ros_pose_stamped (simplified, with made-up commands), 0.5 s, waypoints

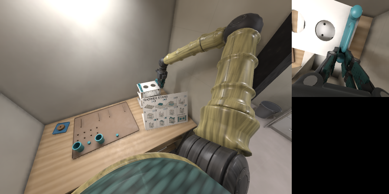R 675 -632 254, 0 0 -100, -28 -96 0, 19. Base. Head -36 43. Camera 117 -49 830, 59 -42 -68, -58 -81 0
pose: {position: {x: 0.6745, y: -0.6320, z: 0.2539}, orientation: {x: -0.990, y: 0.143, z: 0.002, w: 0.001}}
gripper: {position: 0.0191}
base: {forward: 0.0000, left: 0.0000, turn_left: 0.000}
head: {pan: -0.622, tilt: 0.754}

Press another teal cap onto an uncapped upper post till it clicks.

pose: {position: {x: 0.6741, y: -0.6313, z: 0.2658}, orientation: {x: -0.990, y: 0.143, z: 0.001, w: 0.000}}
gripper: {position: 0.0319}
head: {pan: -0.620, tilt: 0.753}
